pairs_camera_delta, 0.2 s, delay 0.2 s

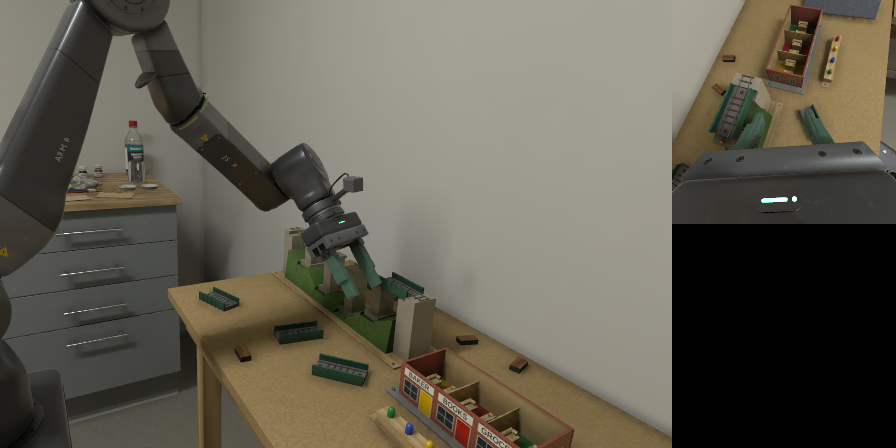R 44 101 755, 47 87 -17, -60 17 -78, 58. Base. Camera 419, 6 -96 -26

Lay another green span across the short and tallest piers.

position x=-51 y=+59 z=-23 rotation rx=+1.2 ry=-14.7 rz=-3.4 | base forward=+0 left=+0 turn_left=+0.0
